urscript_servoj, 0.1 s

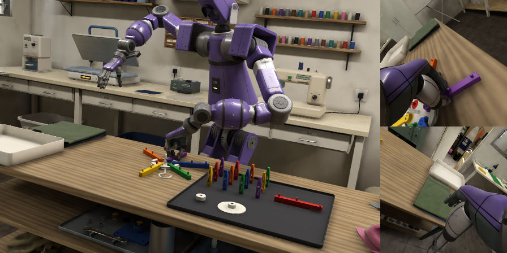R joints 21 115 -35 121 98 -17 3, 370 -390 221, 0 0 -100, 95 30 0, 96, tips 15 -12 123, 21 106 124, 4 106 125, -13 107 122. L joints 26 49 -38 110 60 -53 -30, 365 150 16, 2 2 -100, -44 90 1, 8, tips 14 -33 125, 23 -55 125, 6 -56 125, -10 -37 59. Torso joints 507. Base. Camera 1321 1366 489, -63 -75 -22, -78 62 9
servoj([0.3675, 2.0115, -0.6111, 2.1119, 1.7063, -0.3037, 0.0555]) # right
rq_move(0) # right
set_thumb([0.015, -0.012, 0.123]) # right
set_index([0.021, 0.106, 0.124]) # right
set_middle([0.004, 0.106, 0.125]) # right
set_ring([-0.013, 0.107, 0.122]) # right
servoj([0.4567, 0.8474, -0.6666, 1.9239, 1.0518, -0.9323, -0.5185]) # left
rq_move(234) # left
set_thumb([0.014, -0.033, 0.125]) # left
set_index([0.023, -0.055, 0.125]) # left
set_middle([0.006, -0.056, 0.125]) # left
set_ring([-0.010, -0.037, 0.059]) # left
set_torso([0.507])
set_base([0.000, 0.000, 0.0000])

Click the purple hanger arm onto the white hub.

servoj([0.3706, 2.0132, -0.6105, 2.1128, 1.7089, -0.3045, 0.0544]) # right
servoj([0.4555, 0.8499, -0.6669, 1.9273, 1.0503, -0.9338, -0.5169]) # left
rq_move(255) # left
set_thumb([0.018, -0.061, 0.114]) # left
set_index([0.021, -0.041, 0.120]) # left
set_middle([0.005, -0.044, 0.119]) # left
set_base([0.000, 0.000, -0.0001])
